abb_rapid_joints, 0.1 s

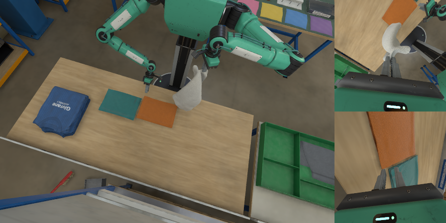R joints 42 46 -107 115 -7 -69 14, 406 -196 888, 58 1 -81, 81 1 58, 23. L joints 102 42 -77 120 108 -103 21, 450 150 1400, 1 0 -100, -87 -49 -1, 4. Torso joints 891. Base. Camera 1034 64 2123, -38 -4 -93, -28 96 8
T_ROB_R: MoveAbsJ [42.1,45.9,-107.0,114.8,-6.7,-68.6,13.7], vmax, fine, tool0;
T_ROB_R: g_MoveTo 23.0;
T_ROB_L: MoveAbsJ [101.6,41.7,-76.8,120.4,107.9,-103.4,21.1], vmax, fine, tool0;
T_ROB_L: g_MoveTo 4.0;
Set_torso [891.0];
Set_base [0.0,0.0,0.0];

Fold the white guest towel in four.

T_ROB_L: MoveAbsJ [101.6,41.7,-76.8,120.3,108.0,-103.4,21.0], vmax, fine, tool0;
T_ROB_L: g_MoveTo 0.0;
Set_base [0.1,-0.1,0.0];
